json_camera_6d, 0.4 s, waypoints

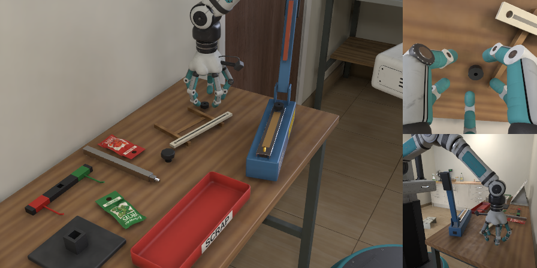R 19 -111 1450, 2 84 55, -99 11 -13, 67, tips 0 -42 147, 40 -13 147, 24 34 146, -24 34 146, -40 -13 147. Base. Camera 731, -3 -84 -54
{"arm": {"position": [0.019, -0.111, 1.450], "rotation": [0.168, 0.534, -0.829, -0.985, 0.112, -0.128], "gripper": 0.067, "thumb": [0.000, -0.042, 0.147], "index": [0.040, -0.013, 0.147], "middle": [0.024, 0.034, 0.146], "ring": [-0.024, 0.034, 0.146], "little": [-0.040, -0.013, 0.147]}, "base": [0.000, 0.000, 0.000]}

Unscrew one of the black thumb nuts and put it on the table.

{"arm": {"position": [0.010, -0.115, 1.436], "rotation": [0.169, 0.533, -0.829, -0.985, 0.114, -0.127], "gripper": 0.065, "thumb": [0.000, -0.040, 0.147], "index": [0.038, -0.013, 0.147], "middle": [0.023, 0.033, 0.146], "ring": [-0.023, 0.033, 0.146], "little": [-0.038, -0.013, 0.147]}, "base": [0.000, 0.000, 0.000]}
